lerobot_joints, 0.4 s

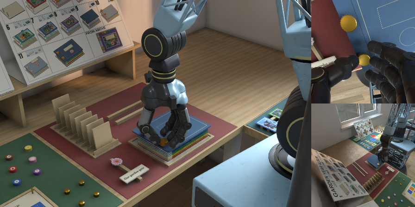R joints -26 10 -10 143 4 27 119, 420 108 74, 0 0 -100, -28 -96 0, 18, tips 0 -19 175, 30 15 177, 0 22 179, -30 15 177. Torso joints 361. Camera -335 735 747, 68 -54 -50, -62 -78 0
{"j1.pos": -26.1, "j2.pos": 10.2, "j3.pos": -9.9, "j4.pos": 143.2, "j5.pos": 3.9, "j6.pos": 26.6, "j7.pos": 118.9, "grip.pos": 12, "thumb_x.pos": 0.0, "thumb_y.pos": -19.3, "thumb_z.pos": 175.4, "index_x.pos": 30.3, "index_y.pos": 14.9, "index_z.pos": 176.7, "middle_x.pos": 0.0, "middle_y.pos": 21.8, "middle_z.pos": 179.1, "ring_x.pos": -30.3, "ring_y.pos": 15.1, "ring_z.pos": 176.8, "t1.pos": 361.1}

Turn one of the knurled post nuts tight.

{"j1.pos": -27.2, "j2.pos": 10.4, "j3.pos": -11.2, "j4.pos": 143.1, "j5.pos": 4.3, "j6.pos": 26.7, "j7.pos": 142.9, "grip.pos": 2, "thumb_x.pos": 0.0, "thumb_y.pos": -17.2, "thumb_z.pos": 174.4, "index_x.pos": 30.3, "index_y.pos": 15.0, "index_z.pos": 176.7, "middle_x.pos": 0.0, "middle_y.pos": 13.9, "middle_z.pos": 176.6, "ring_x.pos": -30.3, "ring_y.pos": 14.9, "ring_z.pos": 176.9, "t1.pos": 360.5}
